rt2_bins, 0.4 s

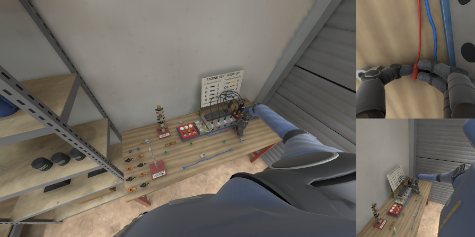R 595 -837 -6, 0 0 -100, 94 -34 0, 9, tips 0 -17 159, 15 13 160, -15 15 160. Base. Camera 128 -36 1012, 62 -21 -75, -33 -94 0

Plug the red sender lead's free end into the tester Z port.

0 128 128 128 128 128 128 255 128 137 123 128 122 124 128 121 124 128 128 128
